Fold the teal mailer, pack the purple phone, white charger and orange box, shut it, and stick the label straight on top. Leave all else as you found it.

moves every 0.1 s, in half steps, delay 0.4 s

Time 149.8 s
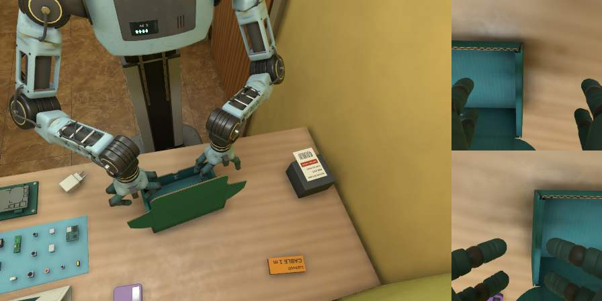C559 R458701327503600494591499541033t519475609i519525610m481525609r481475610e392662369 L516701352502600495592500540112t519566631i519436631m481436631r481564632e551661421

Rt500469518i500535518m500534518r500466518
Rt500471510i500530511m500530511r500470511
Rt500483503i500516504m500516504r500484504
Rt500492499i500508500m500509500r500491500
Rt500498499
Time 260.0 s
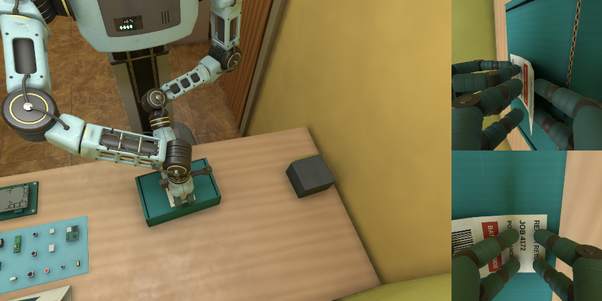C559 R489706331501600497536497407015t519484632i519515631m481515631r481484632e416627339 L481703349531550419482587547009t519514631i519488630m481489630r481514631e518673448

R499496502
R499488502t500500499
R499480502m500499500r500501500 L501500503
R499476502t500501500
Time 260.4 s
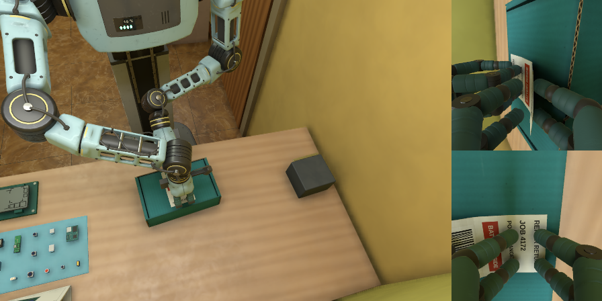C559 R489706331501600497536497407015t518484631i519515631m481516632r481484631e416627339 L481703349531550419482587547009t519513631i519488630m481489630r481514631e518673448

Rm500498500 L504498501
R499494502502500501500r500501500
R501504503
R501510504504500501500 L501500503
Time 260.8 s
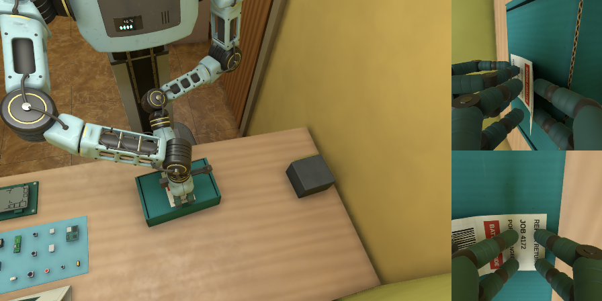C559 R489705331501600497536497407015t518484631i519515631m481517632r481483631e416626339 L481703349531550419482587547009t519513631i519488630m481489630r481514631e518673448

R501510504
R501512504504500501500
R501512504
R499512504498500499500
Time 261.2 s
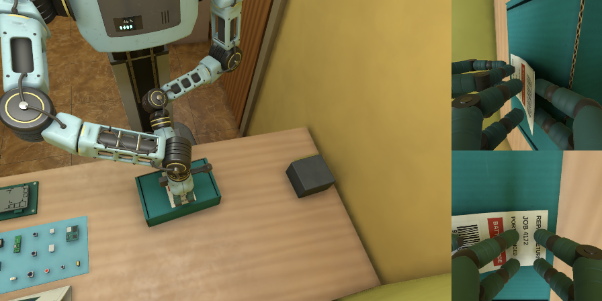C559 R489703331501600498536498407014t518485631i519515631m481515632r481485631e415625339 L482703349531550419482587547009t519513631i519488630m481489630r481514631e519673448

R499512502
R499512502494500498500
R499514502494500498500
Rt501500500 L499498502499498502500
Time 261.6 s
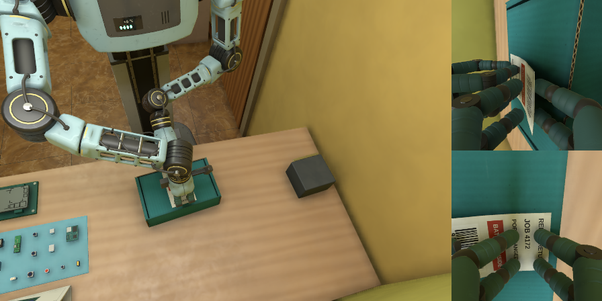C559 R489705331500600500536500407014t518485631i519515631m481515631r481485631e416627339 L482703349531550419482587547009t519513631i519488630m481489630r481514631e519673448

hold
hold
Rm500500499 L499500502500500500500
L498498506
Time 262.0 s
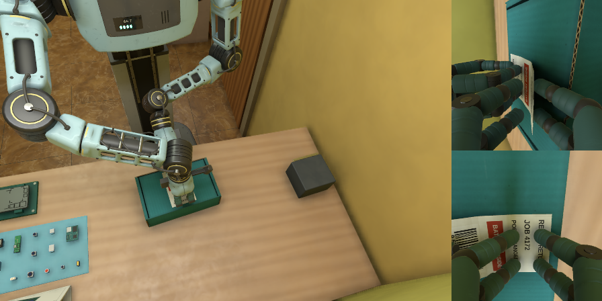C559 R489706332501600498536498407014t518485631i519515631m481515631r481485631e416627339 L482703349531550419483587547009t519514631i519488630m481489630r481514631e519673448

L497498509t500502501i500496501m500495501r500501500
L494498513
R500500500500500500500m500500501 L500500500t500502500
hold
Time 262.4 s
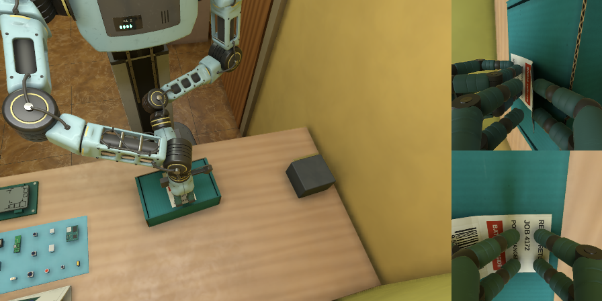C559 R489706332501600497536497407014t519485631i519515631m481515631r481485631e416627339 L482703349531550419482587546009t519514631i519488630m481489630r481515631e519673448

Rt500499501i500499500 L504500493
hold
Rm500501500
hold
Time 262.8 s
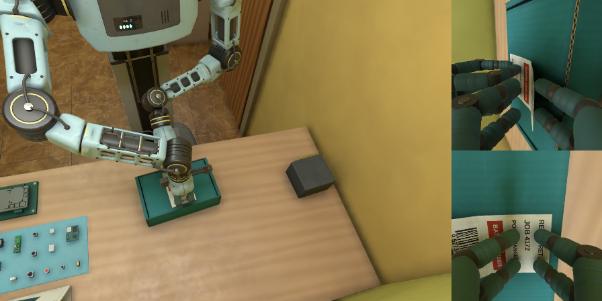C559 R489706332501600497536497407014t519486631i519515631m481515631r481485631e416627339 L481703350531550419482587547014t519515631i519485631m481485631r481516631e519673449

hold
R499500502 L499498504
Rt499499500i500501500 L497498508
L496498511
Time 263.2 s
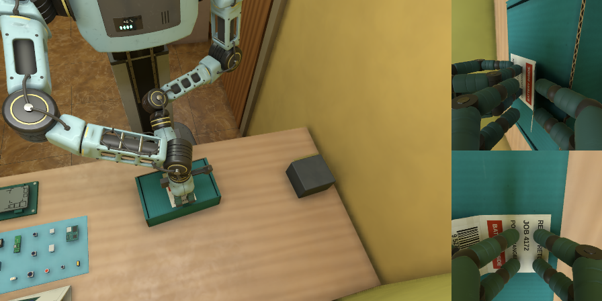C559 R489706331501600497536497407013t519485631i519515631m481514631r481485631e416627339 L482703349531550419482587547015t519516631i519485631m481485631r481516631e519673448

L496498513
L496498513
L496498513500502500500
L496498511
hold
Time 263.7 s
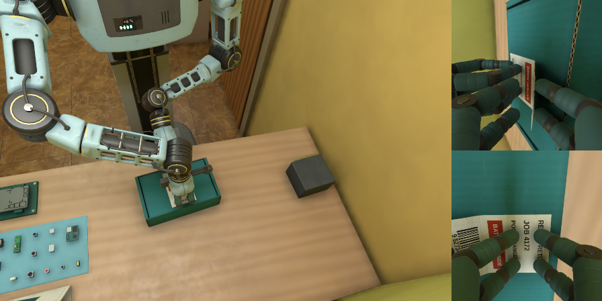C559 R489706331501600497536497407014t518485631i519515631m481515631r481485631e416627339 L482703350531550419482587547015t519516631i519485631m481485631r481516631e519673449

Rt501500500
hold
hold
R499504502496500499500 L496492518506500502500
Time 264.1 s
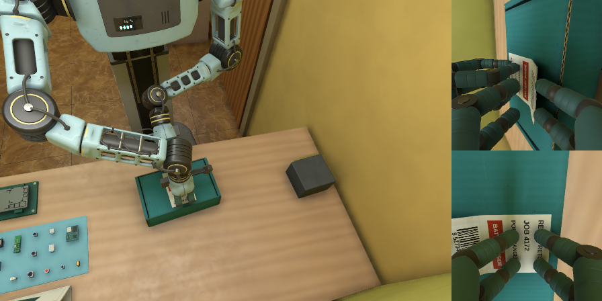C559 R489706331501600497536497407015t518485631i519515631m481515631r481485631e416627339 L481703352530550419482586547015t519516631i519485631m481485631r481516631e519673450

R499506504492500497500 L495484534513498504500
R499510504491500497500 L507474549523498508500
R496510505492500497500 L529468552532498511500
R495502509r500499500 L562466548539500515500e538492525
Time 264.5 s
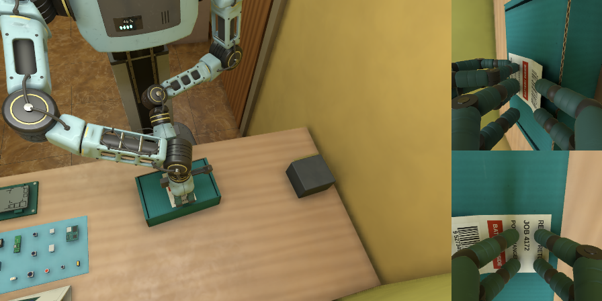C559 R489706331501600497536497407015t519485631i519515631m481515631r481485631e416627339 L481703353530550419482586547015t519516631i519485631m481485631r481516631e519673450

R492492518502500501500 L589466542543500516500e552488520
R484490541508500503500 L608466538545500517500e561484514
R477492562509500503500 L616466539546500515500e560482509
R473500567509500505500 L618464539546500515500e558482503
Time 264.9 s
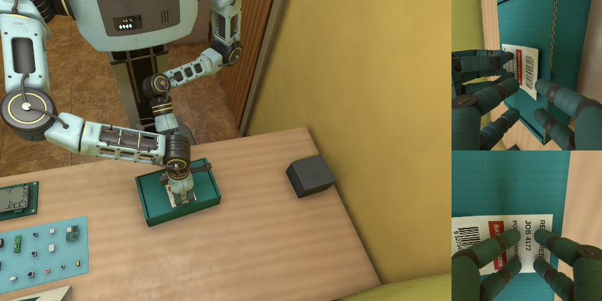C559 R489706332503600493536492407013t519487630i519515631m481515631r481487630e415627339 L483699361528563427478578558015t519516631i519485631m481485631r481516631e520673454

R475508561509500505500 L612466537541500516500e554482497
R484514541 L580476527530498510500
R491518522502502501500 L544486513
R495514509496500499500
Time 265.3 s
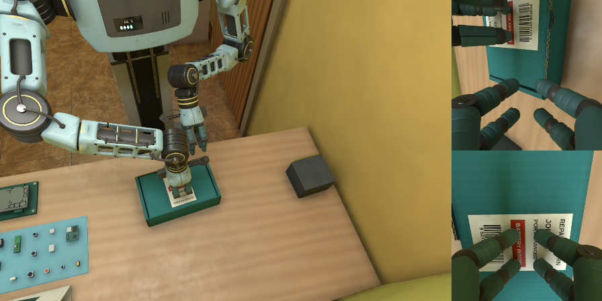C559 R486706339502600496536496407014t519485631i519515631m481515631r481485631e413627339 L501694367521582446471558576015t519516631i519485631m481485631r481516631e529670458

R494512506491500497500i500499500 L503498503502500501500
R494512504487500496500 L499500502500500500500
R496510505487500496500
R497492501496500499500t499498501r500499501
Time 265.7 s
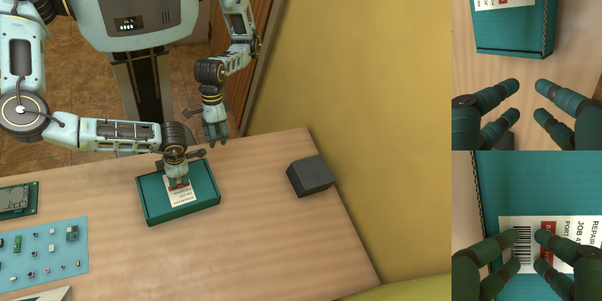C559 R484707345500600498536498407015t519485631i519516631m481515631r481485631e411628339 L513690371515590460468543584015t519516631i519485631m481485631r481516631e536668458

R499478497508500503500
R499474497511500504500t499497501r500498501
Rt500499500
hold
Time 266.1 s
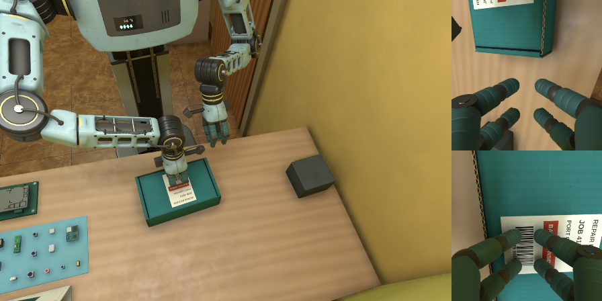C559 R484707346503600492536491407011t519487630i519515631m481515631r481487630e410628339 L513690372515590460468543584015t519516631i519485631m481485631r481516631e537668458

hold
hold
hold
hold
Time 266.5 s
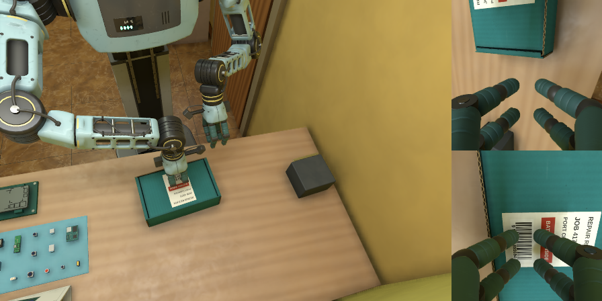C559 R484704346502600497536496407014t518484631i519515631m481515631r481485631e410627338 L514690371515591460467542584015t519516631i519485631m481485631r481516631e536668457

hold
R497500501
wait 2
R485482499501500498500t500488500i500513500m500512500r500488500 Lt500512500i500488500m500488500r500512500
R473466499501500496500t500478500i500522500m500522500r500478500 L497498501t500521500i500478500m500478500r500521500
R463454498501500492500t500481500e447472489
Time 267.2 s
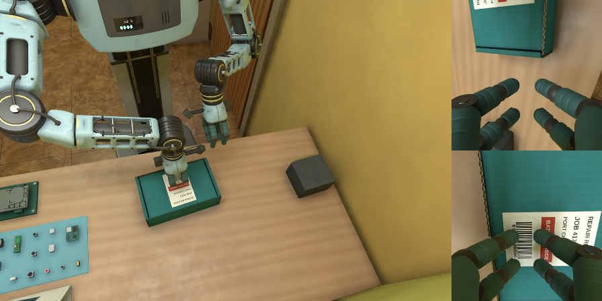C559 R483704346501600497536496407014t518484631i519515631m481515631r481485631e410627338 L514690372515590460467543584015t519516631i519485631m481485631r481516631e537668458

R458454501501500490500
R453456501499500489500
R452460505497500489500 L499500502
R449462506496498488500
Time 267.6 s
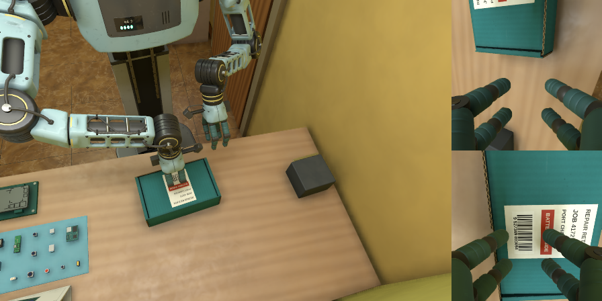C559 R481701345503600497536496407043t518470631i519528631m481528631r481472631e407626338 L514690372515591460467542584043t519530631i519471632m481471632r481529632e537668458

R449464508494498487500
R447466508494498487500
R451468509494500487500
R466478508497500491500
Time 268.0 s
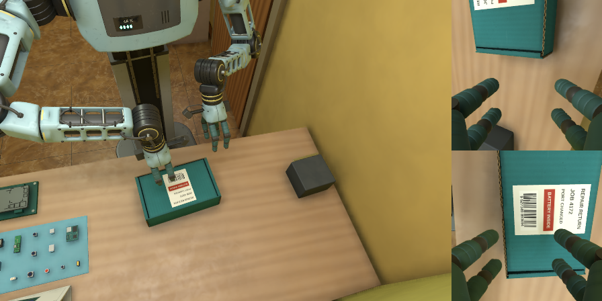C559 R473693345510599496535493407057t518463631i519536631m481537631r481463631e396622336 L513690371515590460467543584057t519537631i519463631m481463631r481536631e536667458

R482488504
hold
hold
hold
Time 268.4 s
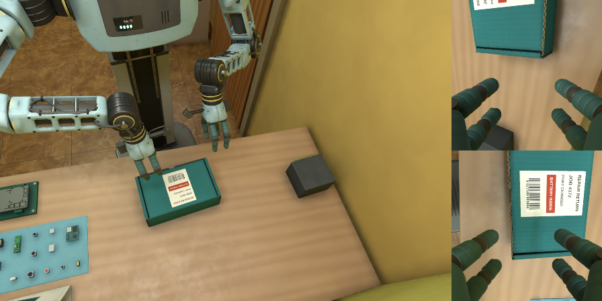C559 R465688346518598492535486407057t518463631i519536631m481537631r481463631e383619338 L513690372515591460468543584058t519537631i519463631m481463631r481536631e536667458

hold
hold
hold
hold
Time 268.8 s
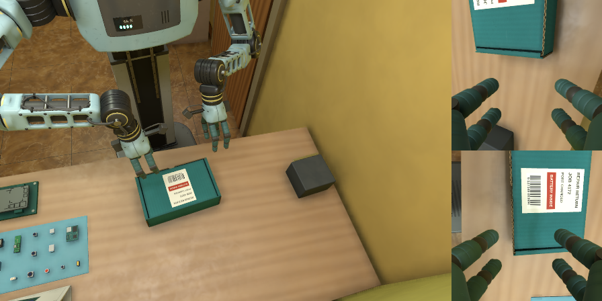C559 R464687347519598492535486407057t518463631i519536631m481537631r481463631e379618339 L513690371515591460467542584058t519537631i519463631m481463631r481536631e536667458

hold
hold
hold
hold
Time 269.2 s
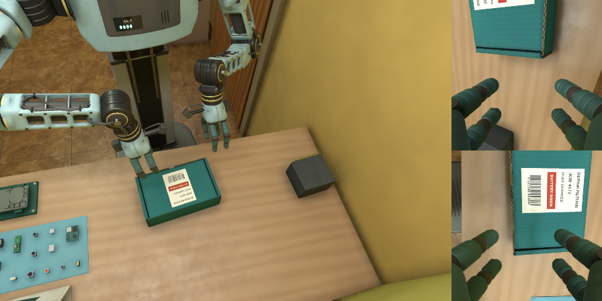C559 R464687347519598492535486407057t518463631i519536631m481537631r481463631e379618339 L513690372515590460468543584058t519537631i519463631m481463631r481536631e536667458

hold
hold
hold
hold
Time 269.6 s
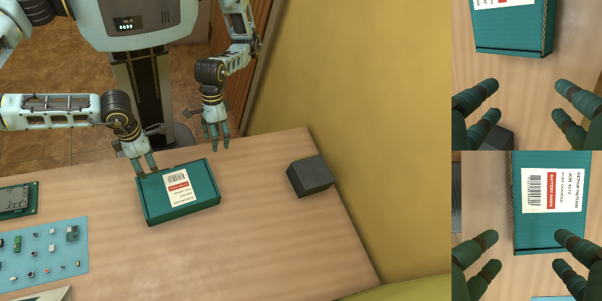C559 R464687347519598492535486407057t518463631i519536631m481537631r481463631e379618339 L513690371515591460467543584058t519537631i519463631m481463631r481536631e536667458

done
